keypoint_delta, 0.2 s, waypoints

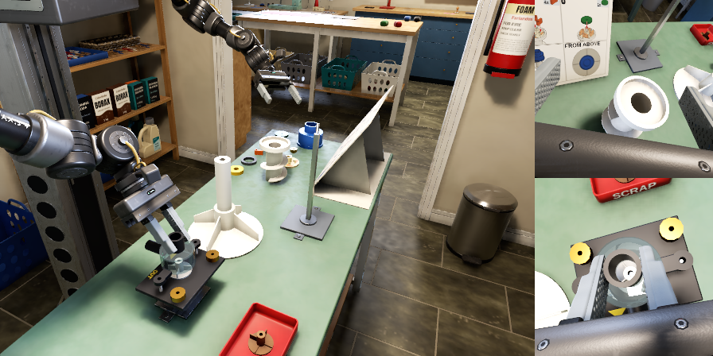R -163 460 536, 55 78 -30, -48 0 -88, 29. L 62 371 1140, 42 41 -81, -84 -17 -52, 110. Base. Camera 1356, 1 51 86, 100 -2 0

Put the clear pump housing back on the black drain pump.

R500508500499500496503500504 L500500500 B500500500
